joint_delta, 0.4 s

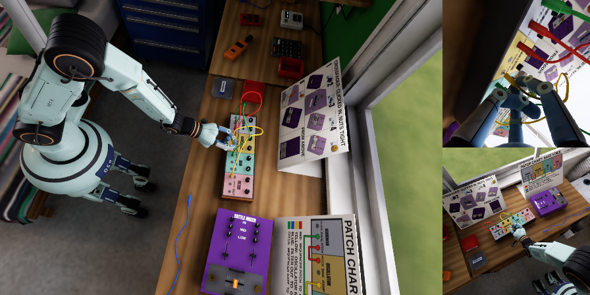R joints -15 28 125 17 -43 -9, 583 119 977, 88 5 -47, 47 3 88, 14, tips 0 28 101, 8 3 146, -8 3 146. Torso joints 280. Base. Camera 555 -274 1759, -1 43 -90, 98 17 6

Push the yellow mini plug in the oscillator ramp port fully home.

R502517496494491505490t500500501i495499498m505499497 B500500500
